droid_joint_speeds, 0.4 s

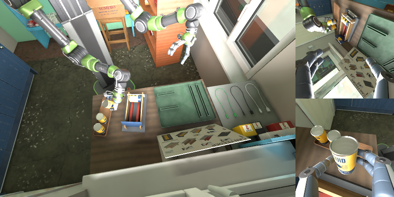R joints -23 23 75 -49 -87 -157, 583 -158 942, -23 -57 -79, -95 30 7, 46, tips 0 -30 145, 12 33 147, -12 33 147. L joints 23 38 84 22 -106 -110, 674 312 1139, 19 -80 -56, 34 59 -73, 109, tips 0 64 146, 12 -62 147, -12 -62 147. Torso joints 697. Base. Camera 1033 -147 1734, -37 24 -90, 60 80 -4

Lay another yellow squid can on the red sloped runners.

[0.29, 0.04, 0.15, 0.98, 0.37, 1.07, 0.75, 0.000, 0.000, 0.000, 0.000, 0.000, 0.000, 0.000, 0.000, 0.000, 0.00, 0.00, 0.01, 0.00, -0.01, 0.00, 0.13, 0.000, 0.000, 0.000, 0.000, 0.000, 0.000, 0.000, 0.000, 0.000, 0.000, 0.000, 0.000, 0.000]
